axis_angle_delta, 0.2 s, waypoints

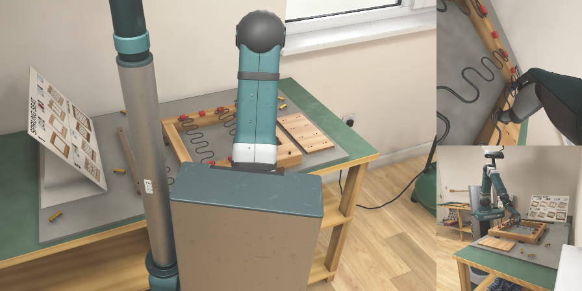R 573 33 101, 20 -32 -93, 86 51 0, 33, tips 15 14 124, 15 80 126, 6 44 70. Base. Camera -540 -33 830, 78 14 -61, 17 -99 -1

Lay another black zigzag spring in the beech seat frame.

position: 0.0 -0.1 -0.2; rotation: -0.22 0.94 -0.26 0.1; gripper: 1.8; thumb: 0.0 0.3 0.0; index: 0.0 -0.3 0.0; middle: 0.0 0.0 0.0
base: 0.0 0.0 0.0
